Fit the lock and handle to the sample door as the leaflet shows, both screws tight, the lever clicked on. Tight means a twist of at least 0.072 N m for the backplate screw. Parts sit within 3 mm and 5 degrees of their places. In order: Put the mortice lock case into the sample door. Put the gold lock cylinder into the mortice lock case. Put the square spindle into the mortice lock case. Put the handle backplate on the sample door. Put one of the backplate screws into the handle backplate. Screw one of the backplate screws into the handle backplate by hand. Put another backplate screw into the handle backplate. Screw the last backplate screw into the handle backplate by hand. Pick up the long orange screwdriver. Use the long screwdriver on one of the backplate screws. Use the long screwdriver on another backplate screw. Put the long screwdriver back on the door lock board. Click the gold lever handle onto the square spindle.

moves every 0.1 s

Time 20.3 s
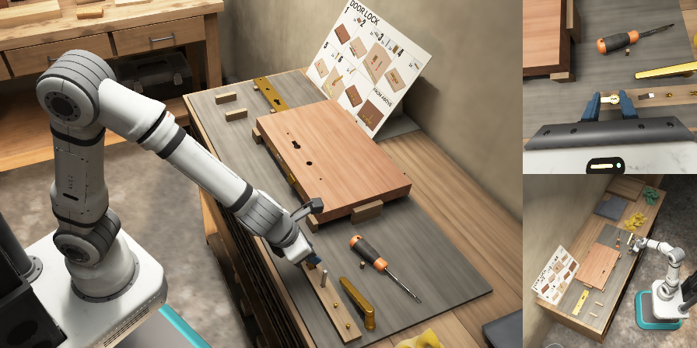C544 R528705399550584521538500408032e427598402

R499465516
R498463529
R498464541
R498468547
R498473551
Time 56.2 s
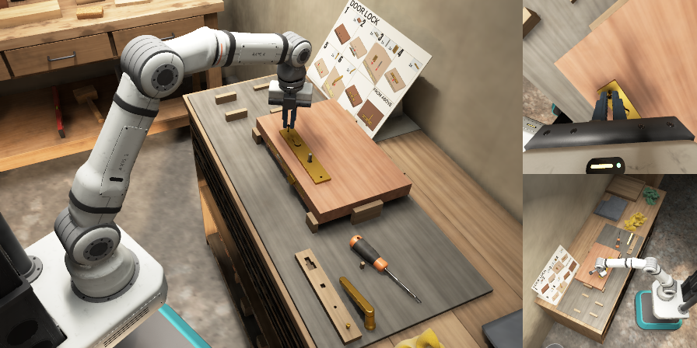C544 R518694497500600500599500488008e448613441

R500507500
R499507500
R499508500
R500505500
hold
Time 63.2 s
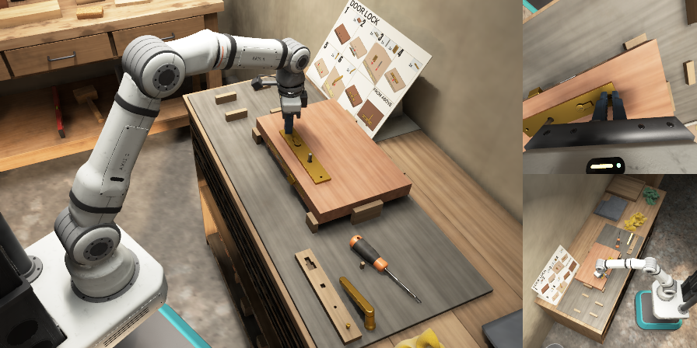C544 R518698497500600500505500600008e449613441

R500500499500560501500
R500500500500561501500
R500500500500560500500
R500500500500560500500
R500500500500560500500
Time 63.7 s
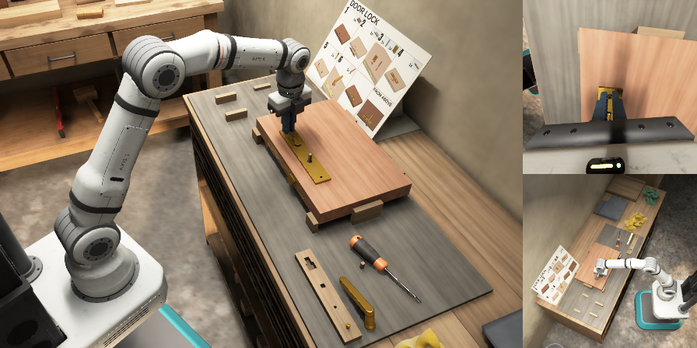C544 R518698497500600500583500555008e449613441

R500500500500561500500
R500500500500561500500
R500500500500561500500
R500500500500560500500
R501500500500560500500
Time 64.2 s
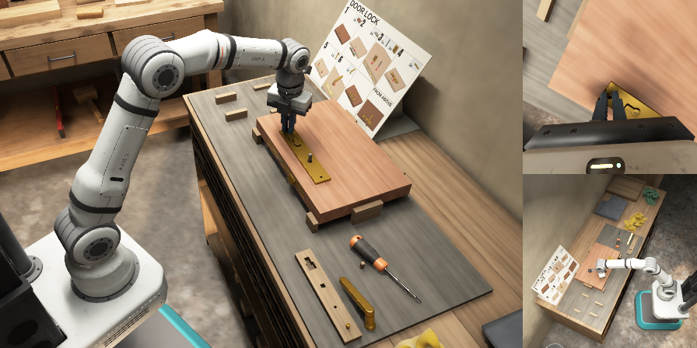C544 R518698497500600500584500446008e449613441

R501500500500560500500
R501500500500561500500
R501500500501561500500
R501500500501560500500
R501500500500560500500
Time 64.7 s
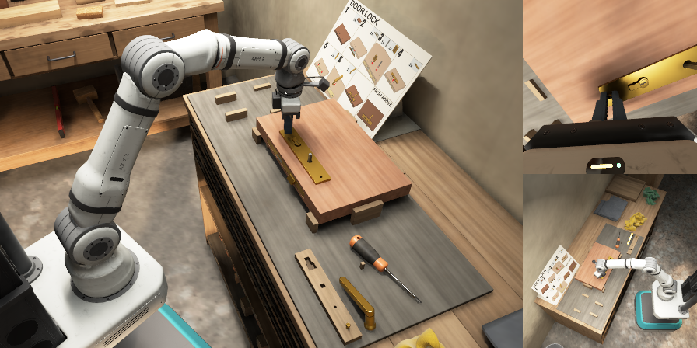C544 R518698497500600500495500400008e449613441

R501500499500560500500
R501500499500561500500
R501500499500561500500
R501500499500561500500
R501500499500560500500
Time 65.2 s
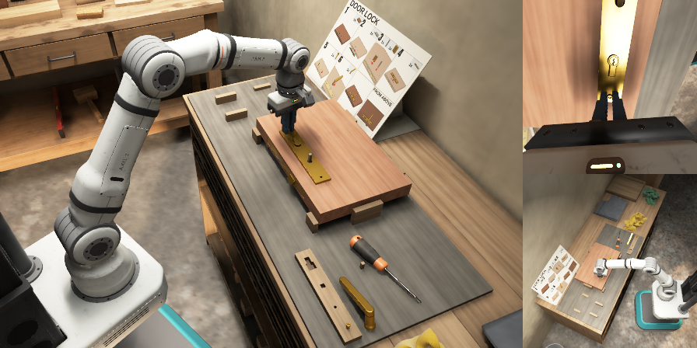C544 R518698497500600500411500454008e449613442

R501500499500560500500
R501499499500560500500
R500499499500561500500
R500499499500557500500
R500499499500537500500
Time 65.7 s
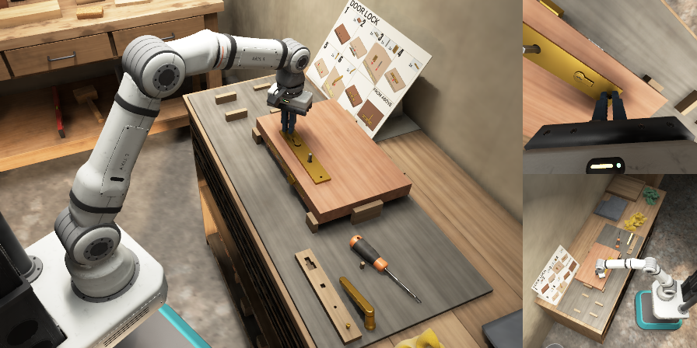C544 R518698497500600500411500545008e449613441

R500499499500516500500
hold
hold
R500499499500499500515
R500499499500499500506
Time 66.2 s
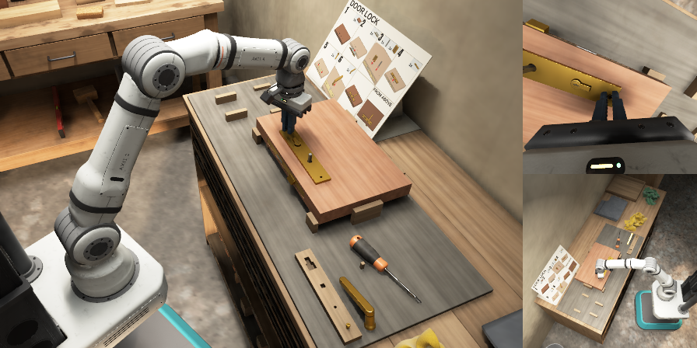C544 R518698497500600500423500564010e449613441

hold
R500500500499485500500
R500500500500463500500
R500500500500446500500
R500500500500441500500
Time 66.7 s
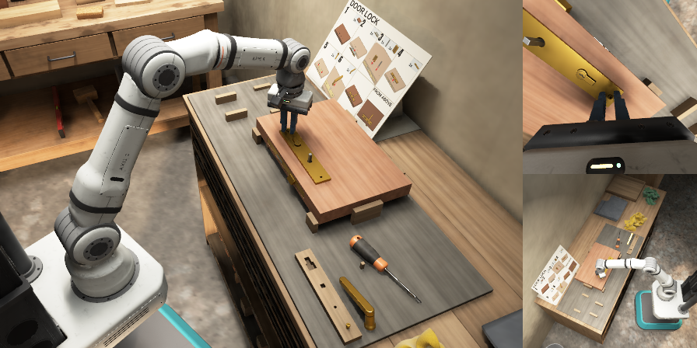C544 R518698497500600500404500527014e449613441

R500500500500440500500
R499500500500439500500
R500500499500439500500
R500500500500440500500
R500500500500440500500
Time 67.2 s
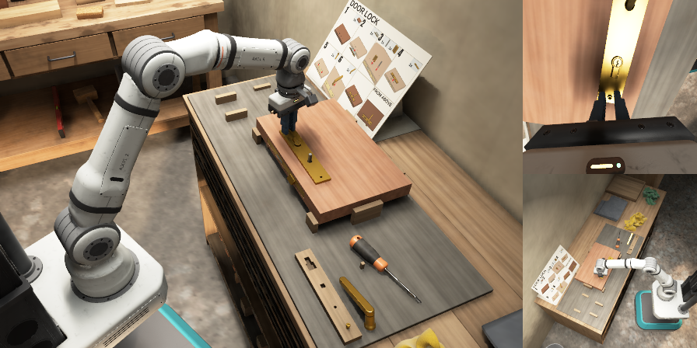C544 R518698497500600500429500430014e449613441

R500499500500440500500
R500499500500439500500
R500500500500439500500
R499500500500440500500
R499500500500440500500
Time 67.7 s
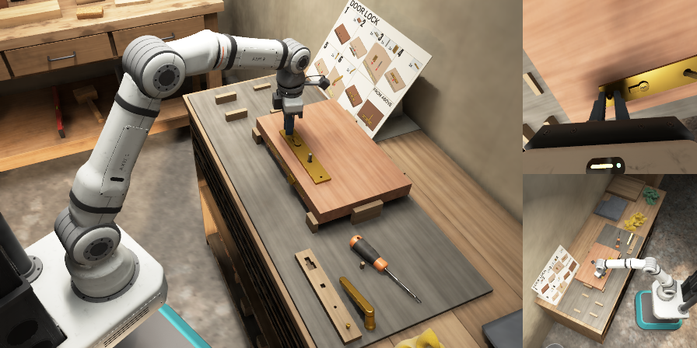C544 R518698497500600500525500403014e449613441

R500499500500440500500
R500500500500439500500
R500500500500439500500
R500500500500440500500
R500500500500440499500
